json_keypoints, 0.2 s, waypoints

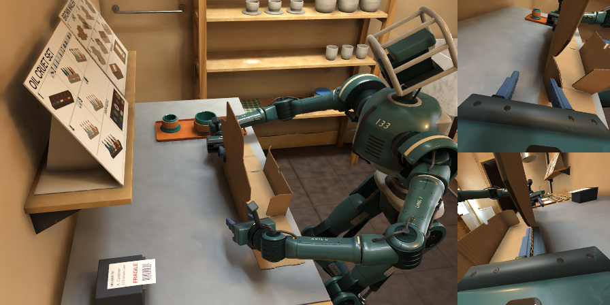R 574 -118 927, -1 100 0, 100 1 0, 3. L 582 189 915, 21 -89 -39, -98 -20 -7, 59. Base. Camera 779 1032 1728, -15 -82 -55, -99 16 3
{"right": {"points": [575.4, -238.3, 926.8, 562.7, -118.5, 926.9, 585.3, -118.2, 926.9]}, "left": {"points": [555.8, 296.1, 962.5, 542.8, 180.8, 912.4, 620.3, 196.8, 918.2]}, "base": [0.0, 0.0, 0.000]}

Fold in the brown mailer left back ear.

{"right": {"points": [575.5, -238.2, 926.8, 565.5, -118.2, 925.2, 585.5, -118.2, 925.3]}, "left": {"points": [549.6, 273.7, 953.3, 517.8, 157.4, 915.0, 597.3, 162.8, 915.7]}, "base": [0.0, 0.1, 0.000]}
